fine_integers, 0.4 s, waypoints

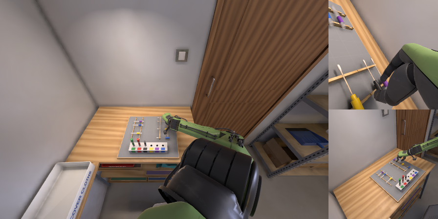R 437 -508 81, 16 -30 -94, 91 -31 26, 10, tips 15 29 124, 15 65 125, 7 44 74, -10 40 66. Base. Head -51 44. Camera 102 -64 759, 45 -56 -69, -78 -63 0
43749,-50793,8077,22982,15851,-575,1021,1525,2905,12420,1500,6451,12537,658,4402,7378,-994,3985,6594,0,0,0,-8883,7677

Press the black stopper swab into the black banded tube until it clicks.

44699,-56044,6907,27319,9996,1661,927,1548,2950,12424,1496,6408,12527,652,4409,7396,-997,3984,6604,2,0,0,-8881,7677
